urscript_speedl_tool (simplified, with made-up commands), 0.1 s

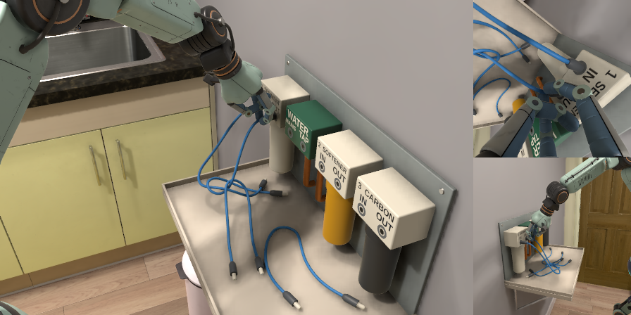R 54 515 883, 49 85 20, 79 -53 31, 20, tips 0 28 100, 7 -11 138, -10 -10 138. Camera 1564, -1 58 82, 100 2 0

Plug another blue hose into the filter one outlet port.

speedl(in_tool([-0.003, -0.048, -0.029, 0.00, 0.00, 0.00]), a=5)
rq_move(252)
set_thumb([0.000, 0.000, 0.000])
set_index([0.000, 0.000, 0.000])
set_middle([0.000, 0.000, 0.000])
